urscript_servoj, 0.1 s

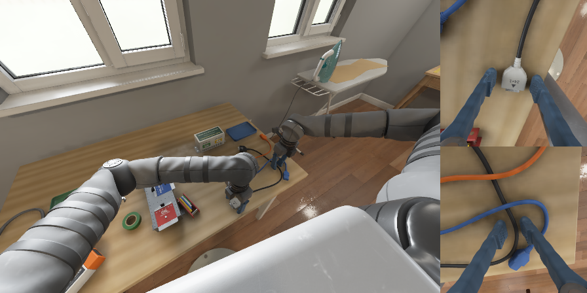R joints 102 77 -130 114 -121 75 -171, 399 -435 14, 0 -1 -100, 14 -99 1, 23. L joints 68 -7 -96 100 104 -111 70, 293 -161 20, 0 0 -100, -96 -27 0, 58. Camera 94 -26 625, 63 -22 -75, -33 -94 0
servoj([1.7783, 1.3410, -2.2658, 1.9879, -2.1083, 1.3045, -2.9761]) # right
rq_move(208) # right
servoj([1.1835, -0.1304, -1.6809, 1.7408, 1.8141, -1.9304, 1.2182]) # left
rq_move(136) # left

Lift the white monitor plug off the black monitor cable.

servoj([1.7608, 1.3416, -2.2544, 1.9852, -2.1117, 1.2964, -2.9728]) # right
rq_move(207) # right
servoj([1.1800, -0.1297, -1.6817, 1.7393, 1.8075, -1.9284, 1.2156]) # left
